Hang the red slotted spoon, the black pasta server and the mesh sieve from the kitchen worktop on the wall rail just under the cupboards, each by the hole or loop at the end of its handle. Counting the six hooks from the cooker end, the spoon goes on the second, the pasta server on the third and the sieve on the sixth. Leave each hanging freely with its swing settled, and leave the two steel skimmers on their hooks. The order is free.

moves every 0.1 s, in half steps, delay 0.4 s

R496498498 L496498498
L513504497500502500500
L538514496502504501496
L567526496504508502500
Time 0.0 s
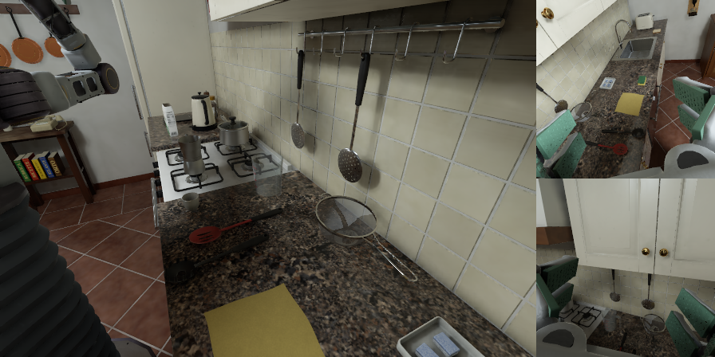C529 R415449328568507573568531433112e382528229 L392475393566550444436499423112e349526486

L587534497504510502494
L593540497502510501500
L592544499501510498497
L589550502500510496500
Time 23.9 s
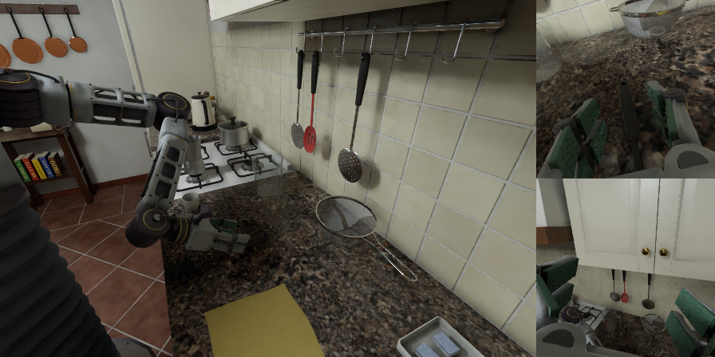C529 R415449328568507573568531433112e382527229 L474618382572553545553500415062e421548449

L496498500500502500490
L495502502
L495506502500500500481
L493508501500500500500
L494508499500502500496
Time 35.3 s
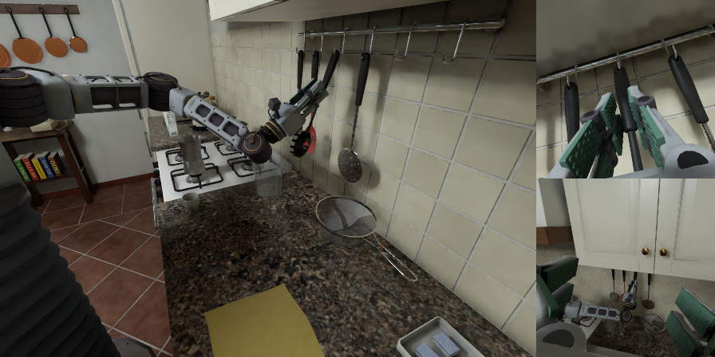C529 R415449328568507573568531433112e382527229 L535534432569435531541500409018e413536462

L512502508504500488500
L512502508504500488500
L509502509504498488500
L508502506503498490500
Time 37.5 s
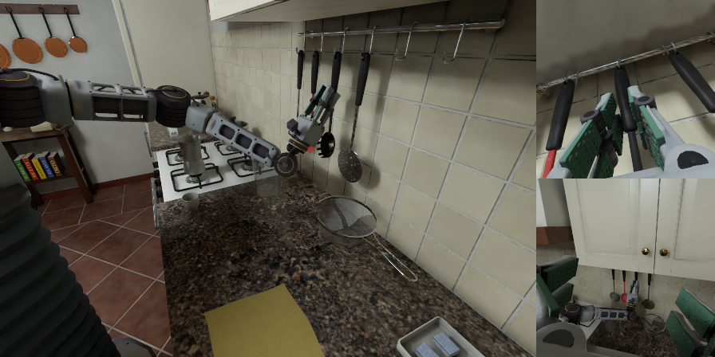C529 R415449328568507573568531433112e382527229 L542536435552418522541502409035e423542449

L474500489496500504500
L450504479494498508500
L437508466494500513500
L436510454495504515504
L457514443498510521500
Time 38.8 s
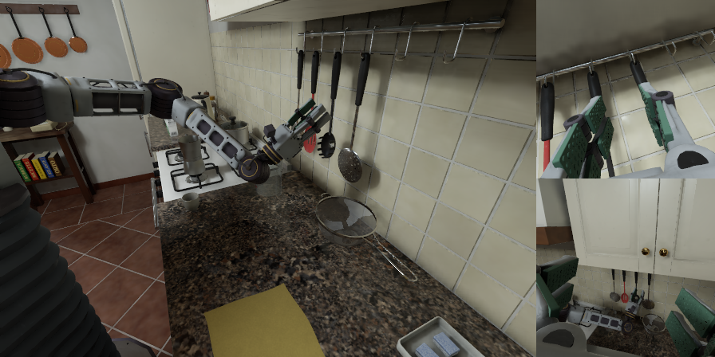C529 R415449328568507573568531433112e382527229 L534546412580441512523511403046e413538461

L523518454510526525504e502484501
L524520456512526526500
L526518457514526525500
L525520459516526526500
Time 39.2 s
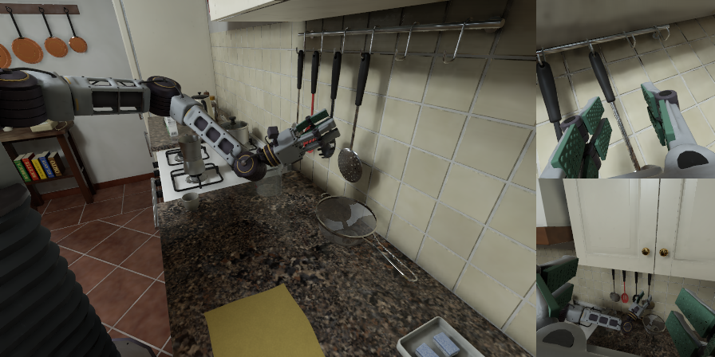C529 R414449328568507573568531433112e382527229 L538551404589456496504518402051e411537463

L525518459516524526504
L525518459516522526500
L524516456519522525500
L526518457519522525500
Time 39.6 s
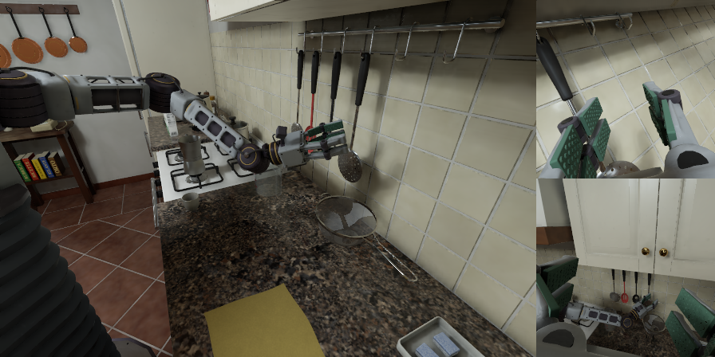C529 R415449328568507573568531433112e382527229 L544556394593474475482526405055e412534463

L527518460521520526504
L525520459522516527500
L526518457523514525500
L522516455521512524500
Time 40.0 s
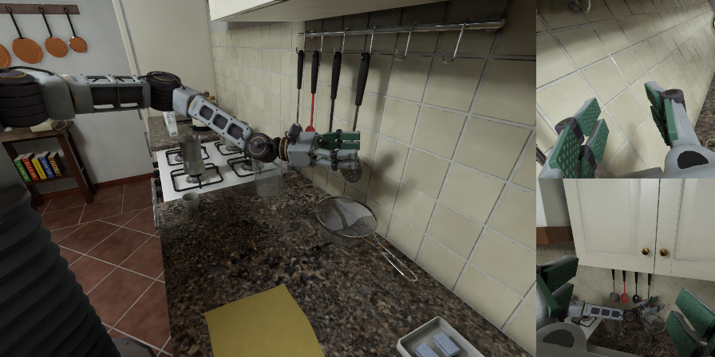C529 R415449328568507573568531433112e382527229 L551562385590498456459533415059e415533460

L520514461519510521500
L517508466517506520504
L517514466521504521500
L522510462523504525500e544452421
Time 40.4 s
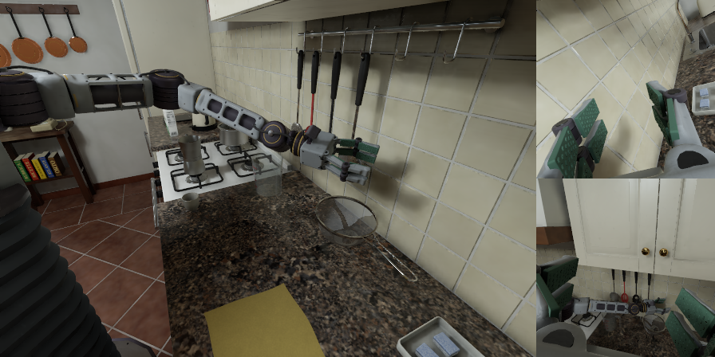C529 R415449328568507573568531433112e382527229 L557566377584519449446536424063e422528452

L522514455526500529500e543462410
L522516457526496529504
L519512458524492528500
L518510460524490528500e533502394
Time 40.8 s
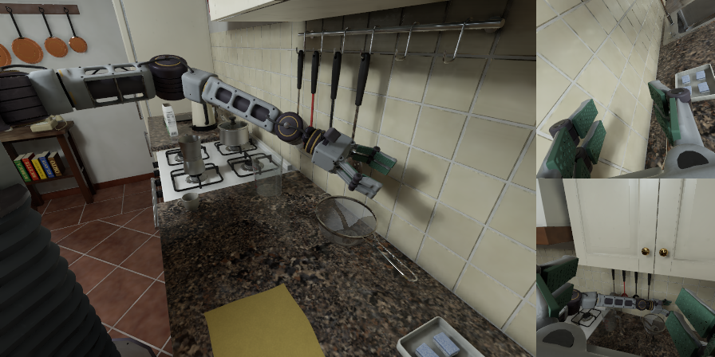C529 R415449328568507573568531433112e382527229 L562570369576542450435537433067e430517440

L513506464520490523500
L506508474515492519500
L500502487508494511500
L496498494
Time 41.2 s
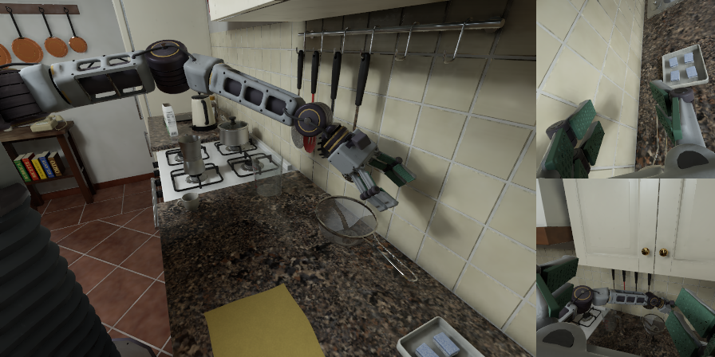C529 R415449328568507573568531433112e382527229 L567573362568562461431536437071e437512421

hold
hold
hold
hold
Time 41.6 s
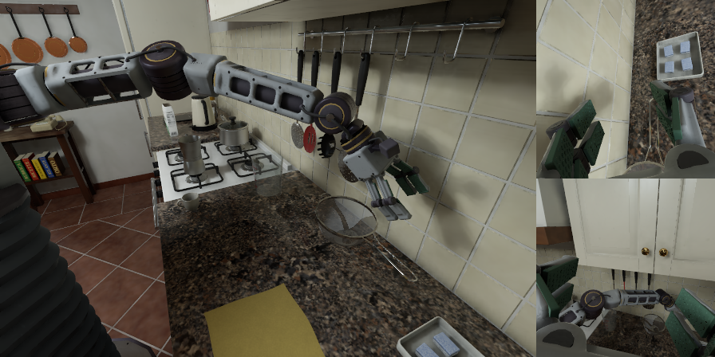C529 R415449328568507573568531433112e383527229 L570574358562573471431534436071e440513411

hold
L494494499
hold
hold
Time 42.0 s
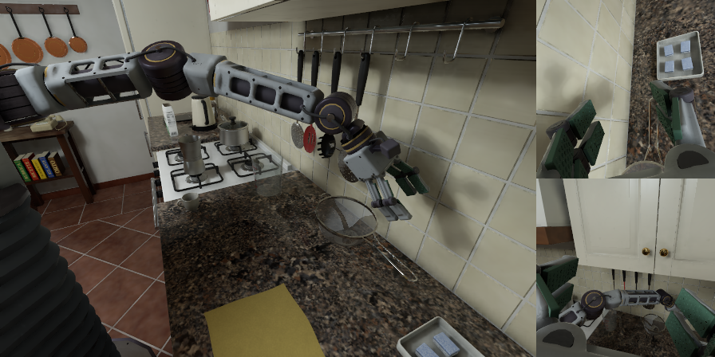C529 R415449328568507573568531433112e382527229 L570574358562572471431534436071e440514411

L494494499
hold
L494496499
R495506497e500516500 L494504499e505518485
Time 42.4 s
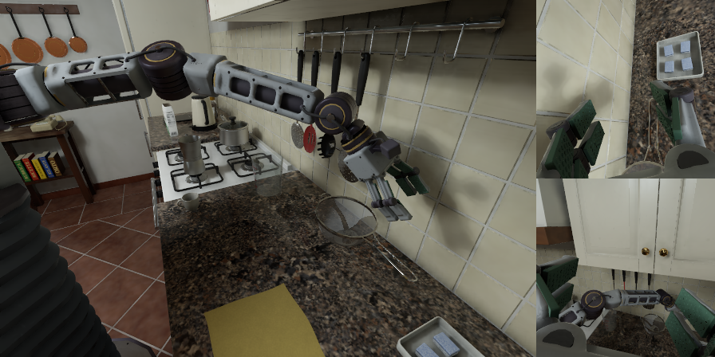C529 R415449328568507573568531433112e382527229 L570574358562572471431534436071e440513411

R496520498e500530500 L494518499e505532485
R496536498e500544500 L495532497e503550486
R496544498e498552499 L496542498e504560487
R496552498e497560496 L496552498e505564485
R496550498e497558496 L494548499e504560487
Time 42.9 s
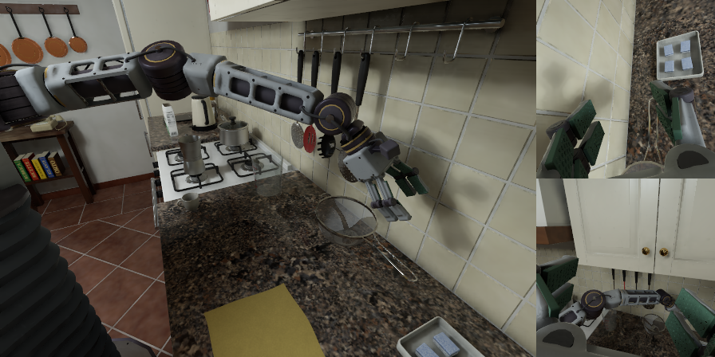C529 R415453328568507573568531433112e382529229 L569578358562572471431534436071e440515411

R495544497e500554500 L492542498e504556488
R494542499e500550500 L494538499e504556488
R494544499e500552500 L494540499e503556486
R496544498e498552499 L494542499e503558486
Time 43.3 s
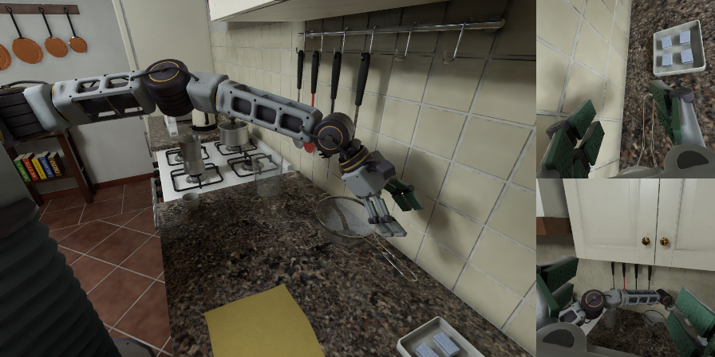C529 R415463328568507573568531433112e382540229 L570588358562572471431534436071e440526410

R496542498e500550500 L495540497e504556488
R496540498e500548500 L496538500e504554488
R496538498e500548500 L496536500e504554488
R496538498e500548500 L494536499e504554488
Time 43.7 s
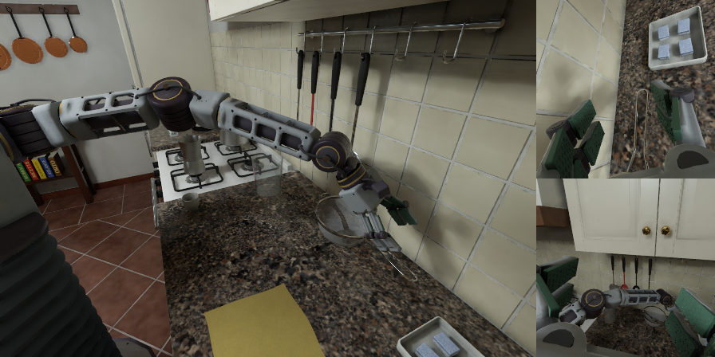C529 R415473328568507573568531433112e382550229 L569598358562572471431534436071e440536410

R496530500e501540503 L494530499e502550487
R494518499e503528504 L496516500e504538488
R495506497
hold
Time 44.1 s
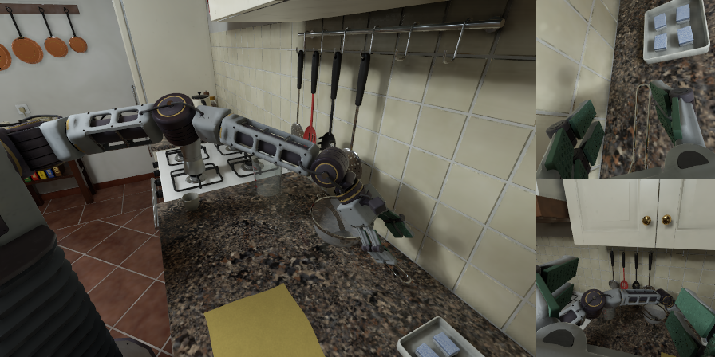C529 R415482328568507573568531433112e382560229 L569607358562572471431534436071e440545410

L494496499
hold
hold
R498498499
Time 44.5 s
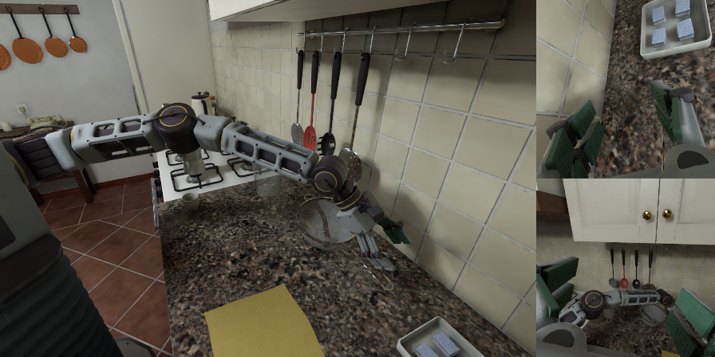C529 R414484328568507573568531433112e383562229 L570609358563572471431534436071e440548411

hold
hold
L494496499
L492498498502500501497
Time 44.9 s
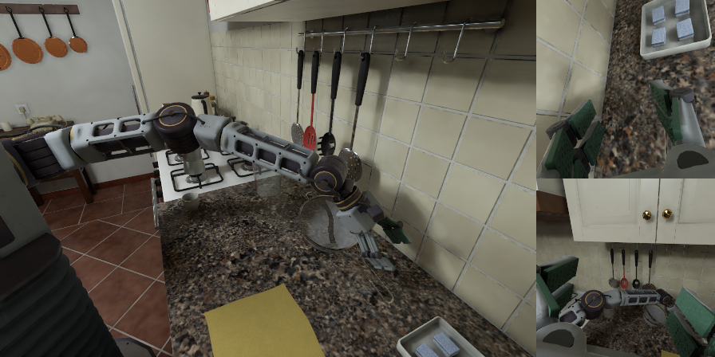C529 R415485328568507573568531433112e383562229 L570609358562572471431534436071e440548411

L482508495503506508500
L469520491505510516492
L462528490506512519500
L462528490508512520500
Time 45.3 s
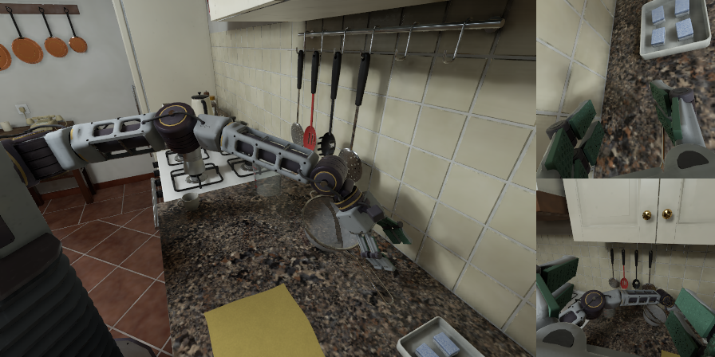C529 R415484328568507573568531433112e383562229 L569610358562573471430534437068e440548411

L467528495507510517497
L473524495504508513500
L484526505503504508500
L493524510
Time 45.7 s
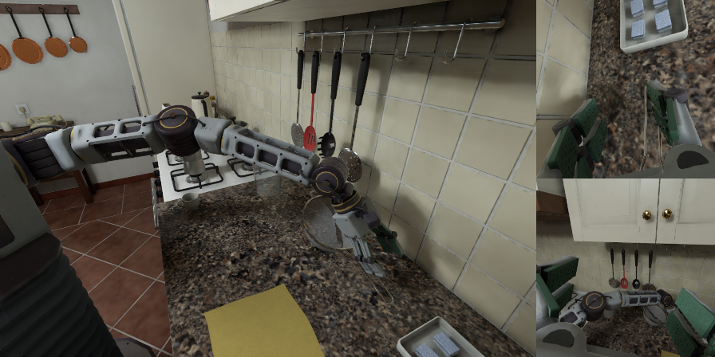C529 R415485328568507573568531433112e383562229 L563615356550581470422527443063e440551409

L496524512
L496520512
L496512507
hold
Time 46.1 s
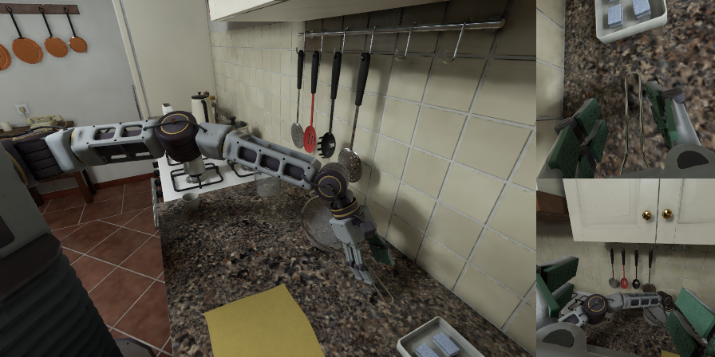C529 R415485328568507573568531433112e383562229 L561622357543585470419523447060e441554407

hold
hold
L494494499500500500460
L496496500500500500460
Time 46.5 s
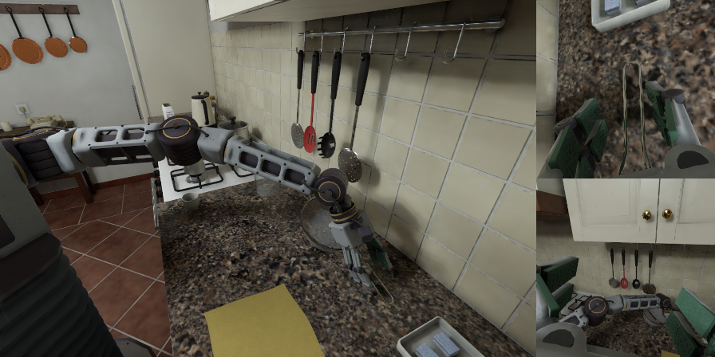C529 R415485328568507573568531433112e383562229 L561625358543585470419523447060e441556408

L496496500500500500460
L494496499501500498460
L494496499501500498469
L496496500500500500500
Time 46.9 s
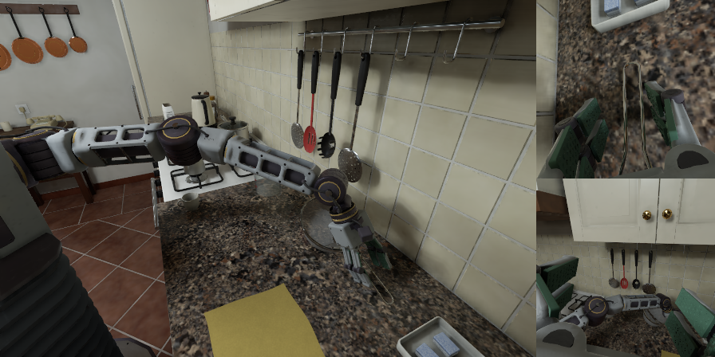C529 R415485328568507573568531433112e383562229 L561625358543585470419523447038e441556407

hold
hold
L479494501499496502500
L464494504496492504500
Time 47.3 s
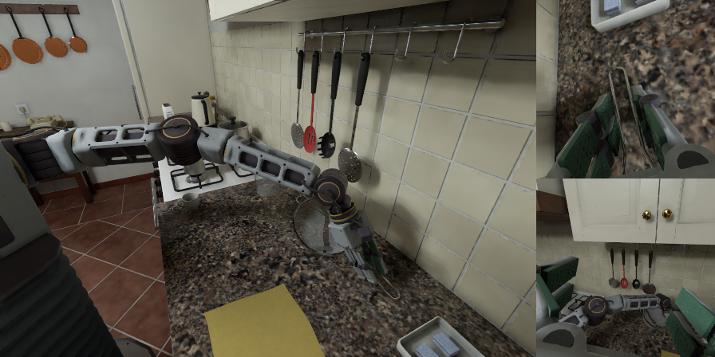C529 R415485328568507573568531433112e383562229 L561625358543585470418523447025e441556408

L451494509495488506500
L445494508494486508500
L443494507493486510500e486484546
L442494509493486510500e486490546
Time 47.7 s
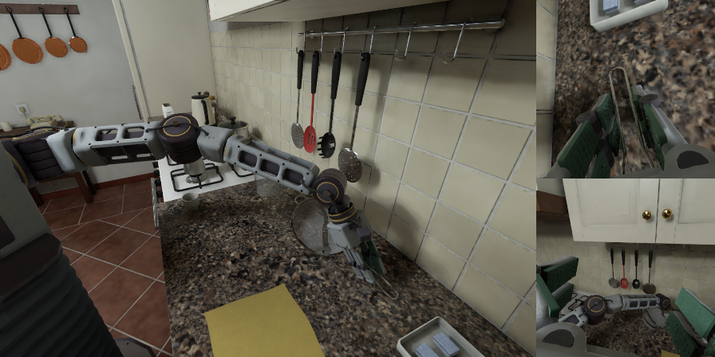C529 R415485328568507573568531433112e383562229 L557625359543585470420520443025e440553412

L441494511493486510500e482494549
L442492509493486510500e482496545
L442494509493486510500e481498542
L445494508493488510500e484500537
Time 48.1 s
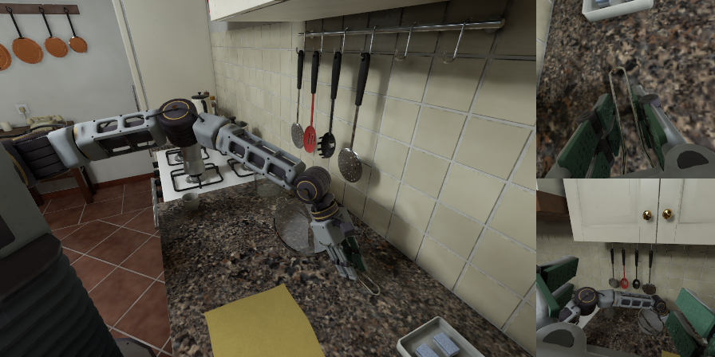C529 R415485328568507573568531433112e383563229 L545625361542586470426512433025e436548425

L454496506494490508500e487506529
L469496504497492505500e491506518
L481498502e497506505
L491496500499498502500
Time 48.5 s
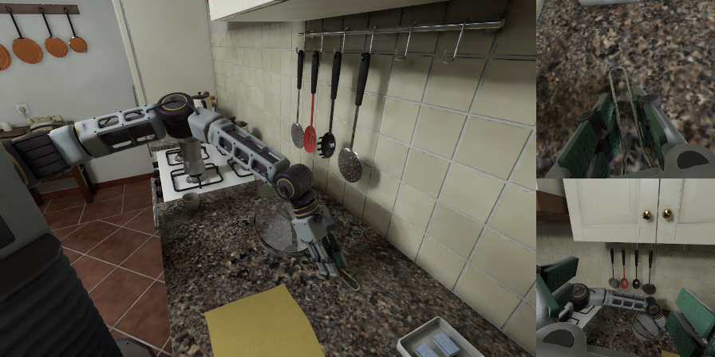C529 R415484328568507573568531433112e383563229 L534625363540586469433504426025e431546436

hold
hold
hold
hold
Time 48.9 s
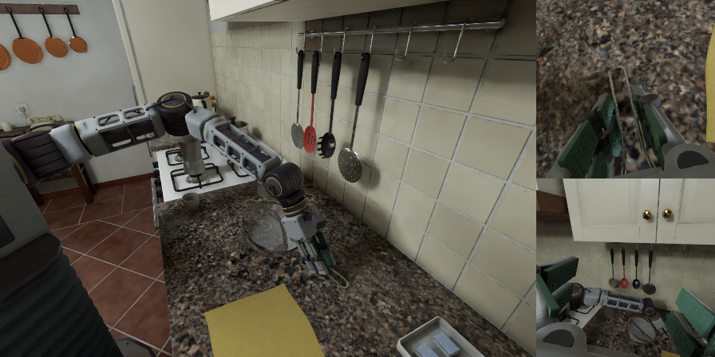C529 R415485328568507573568531433112e382563229 L531625364539587469435501424025e429546440

L500496500
hold
hold
L497494501
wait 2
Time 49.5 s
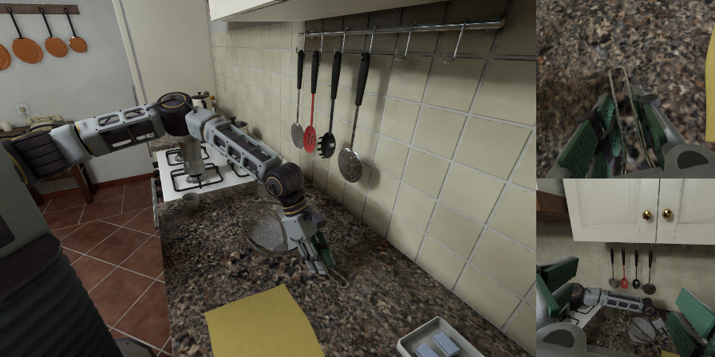C529 R415485328568507573568531433112e382563229 L531625364539587469435501424025e430547440

L496496498500500500521
hold
hold
hold
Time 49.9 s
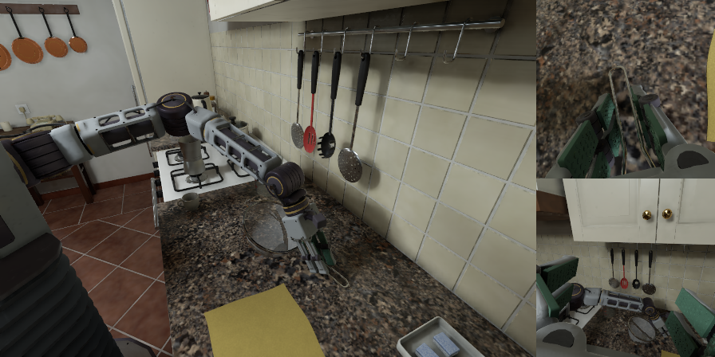C529 R415485328568507573568531433112e382563229 L531625364539587469435501424025e429547440

hold
hold
L498498499506500505500
L499502497512500515500
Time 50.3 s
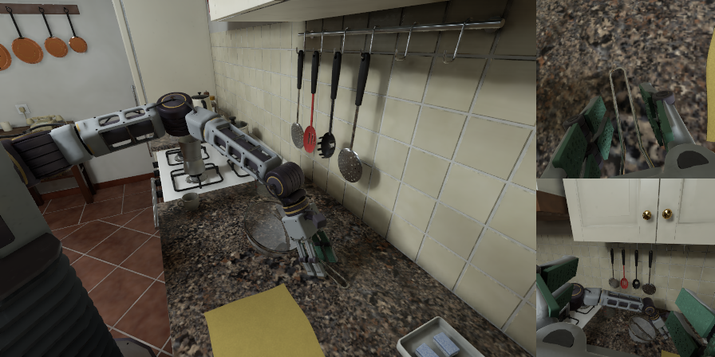C529 R415485328568507573568531433112e382563229 L531625364539587468435501424046e430547440

L500504496518500522500
L498504495521500526500
L498504495522500527500
L497506496521500526500
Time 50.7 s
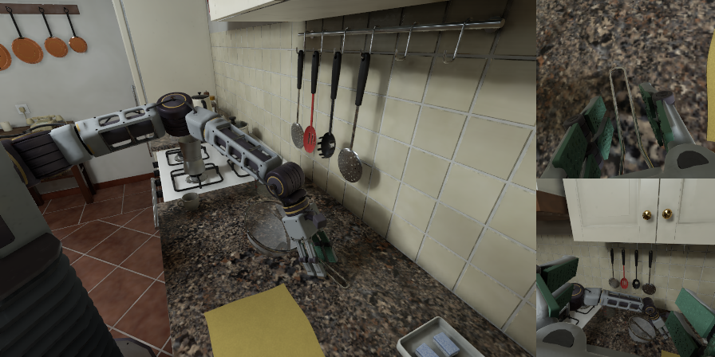C529 R415485328568507573568531433112e382563229 L531626364534590472435501424046e431546436

L499506497521498526500
L498504499521498524500
L497502496517500520500
hold
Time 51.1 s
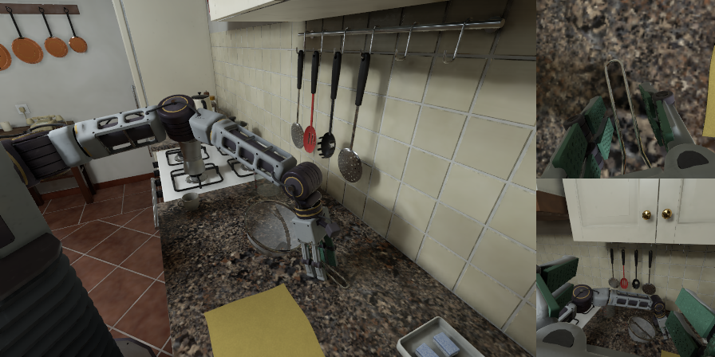C529 R415485328568507573568531433112e382562229 L532627364519597485435500424046e437547422

hold
hold
hold
hold
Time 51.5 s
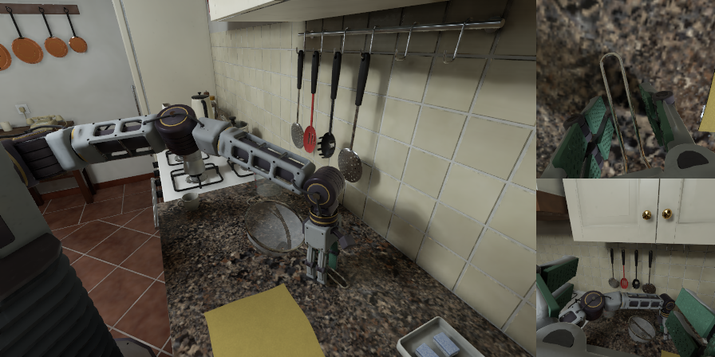C529 R415485327568507573568531433112e383562229 L532629363502600497436500423046e440551408

hold
L496496498500500500460
L496496500500500500460
L496494500500500500460
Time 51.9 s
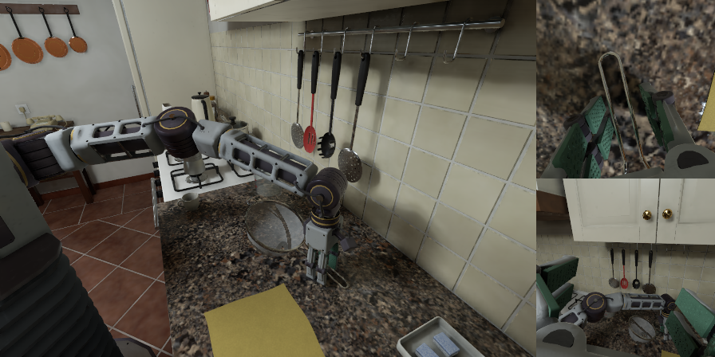C529 R414485328568507573568531433112e383562229 L532628364503600497436500423046e440551408

L496494500500500500470
hold
hold
hold
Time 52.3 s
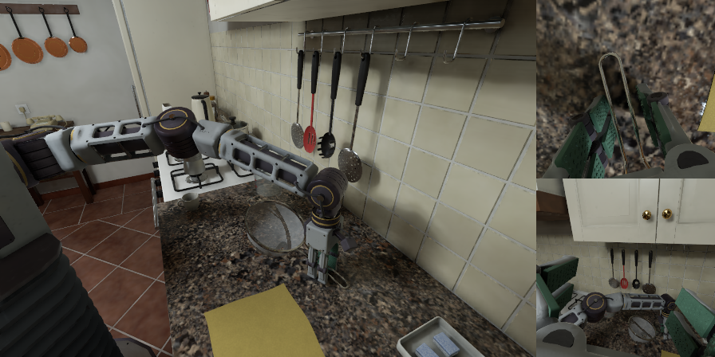C529 R415485328568507573568531433112e383562229 L532628363503600498436500423025e440551408

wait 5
L494476499
L494458499501498498500
L495440506497496492500
L493436514491492487500
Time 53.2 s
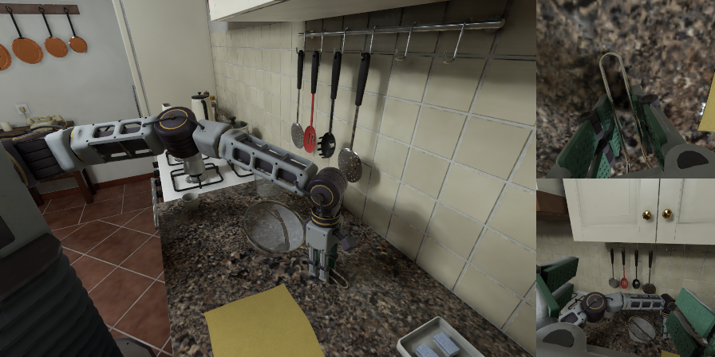C529 R415485328568507573568531433112e383562229 L532628363503600497436500423025e440551408

L495430524486488479500
L495432527483488476500e470464577
L498432526482486473500
L499432524485486472500
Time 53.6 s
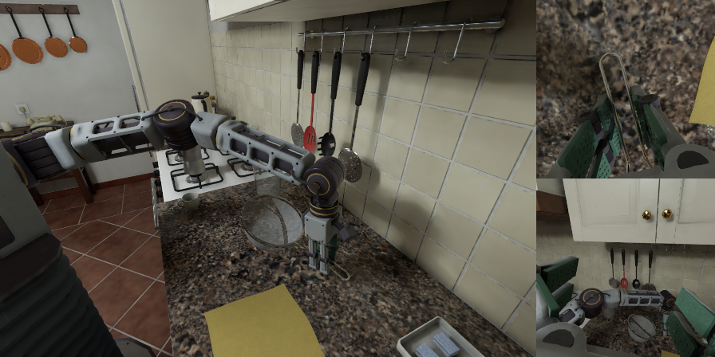C529 R415485328568507573568531433112e383562229 L532617365511599493440501420025e438544416

L501430521487486473500
L504430520488486471500
L506430519489484472500e472504546
L509428518490484470500
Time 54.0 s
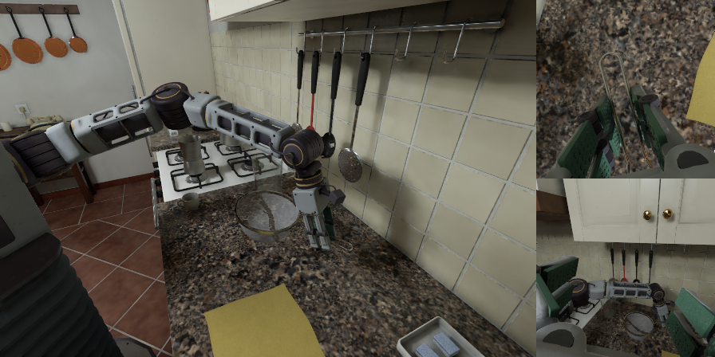C529 R415485328568507573568531433112e383563229 L532603371533593483448502414025e430537435

L513424515490484470500
L513424511492482471500
L513422509493480470500
L514422507495480470500
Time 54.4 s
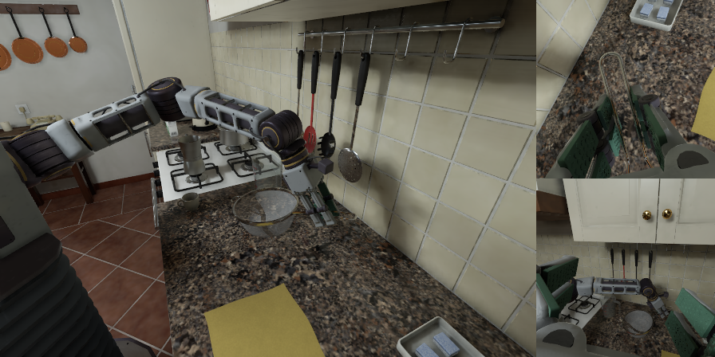C529 R415485328568507573568531433112e382563229 L534591374552583480458505409025e423537446

L516422504495480470500
L520420501496478471500e502478487
L521420499497478474500e506474479
L522416496497476474500e510472471
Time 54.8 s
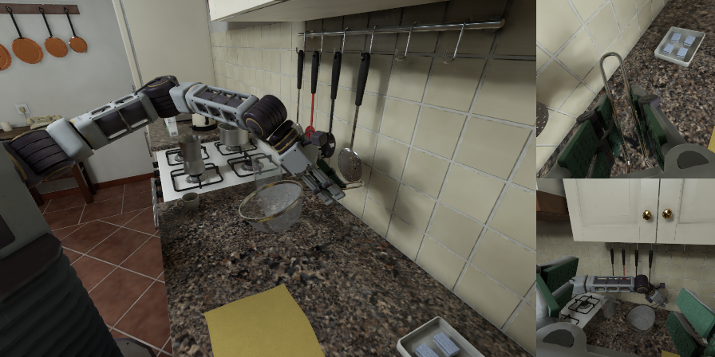C529 R415485328568507573568531433112e382563229 L539574377573566485473507404025e419535451

L523418494497474474500e516474463
L525414490499472475500e522472453
L526414488498472477500e524470443
L526414484498472477500e525468432
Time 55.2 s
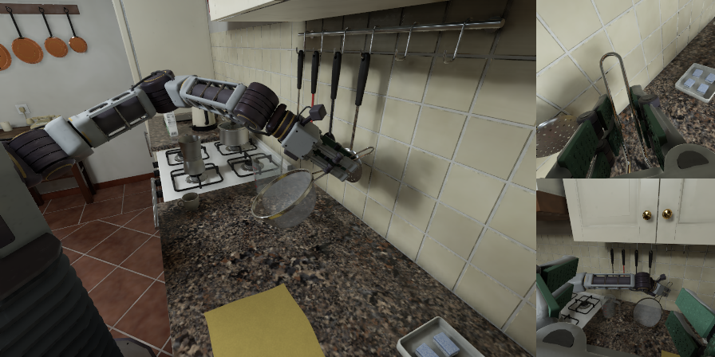C529 R415485328568507573568531433112e382563229 L543559377585552495489508401025e419530448

L527412482499470479500
L526412479498468481500
L528412476498468481500
L527416473499470484500
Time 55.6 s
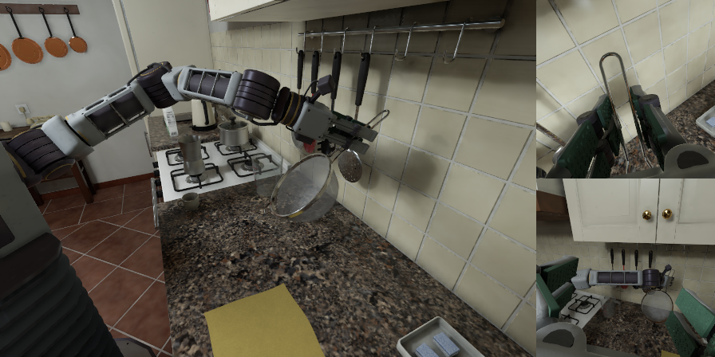C529 R415485328568507573568531433112e382563229 L551540374593534514513506401025e423524438

L522432478499474488500
L515450483498480490500
L506472492
hold
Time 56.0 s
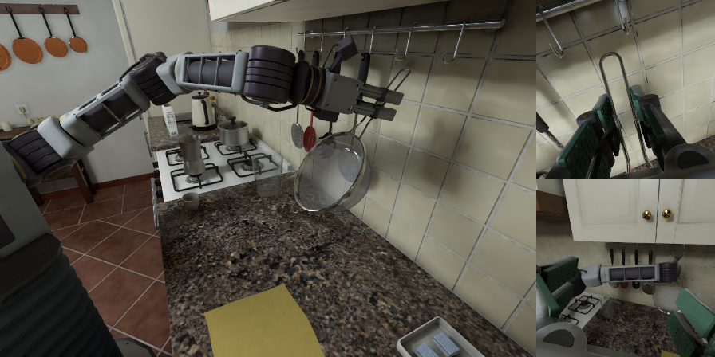C529 R415485328568507573568531433112e383562229 L557524370592523533533502406025e428518419

hold
hold
hold
hold
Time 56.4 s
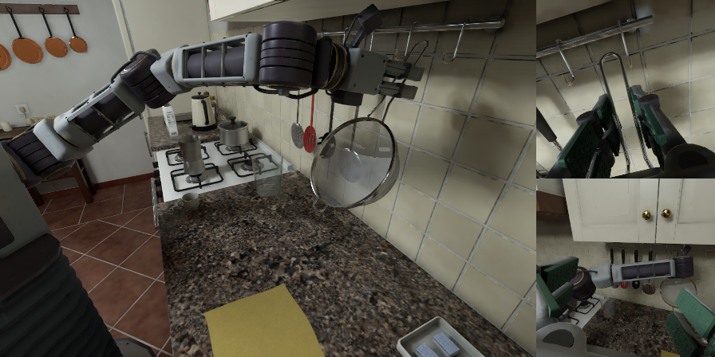C529 R415485328568507573568531433112e383562229 L559517367589519540541500409025e430518409

hold
L496498498
hold
hold
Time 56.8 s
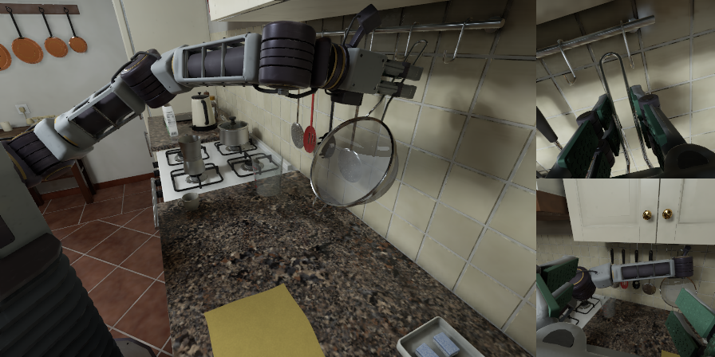C529 R415485328568507573568531433112e383562229 L559517368590519540541500409025e430518409

hold
L513494488498498504500
L530492479496498507500
L533496479496500509500
L529498488496500507500
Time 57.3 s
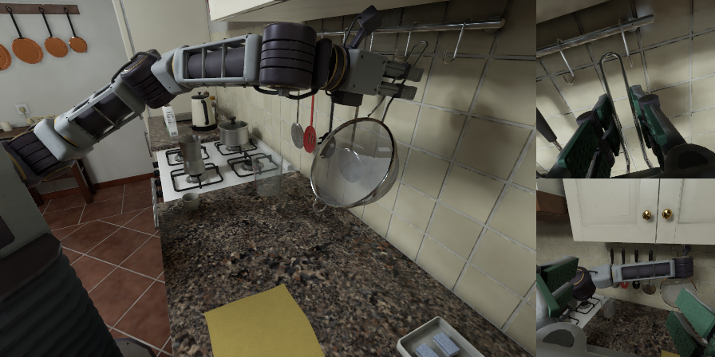C529 R415485328568507573568531433112e383562229 L559518368590519540541500409025e430518409

L520504501497500505500
L511510505
L505514507503502495500
L504518506507500486500
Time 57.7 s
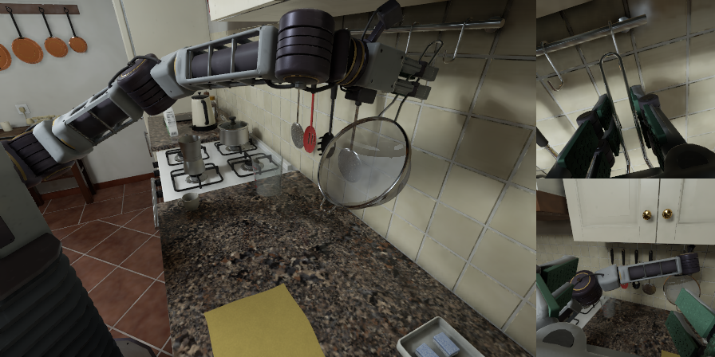C529 R415485327568507573568531433112e383562229 L566517365588524541542500409025e433521397

L506516505509500478500
L510512507511500474500
L513508506513500473500
L512508508513498473500
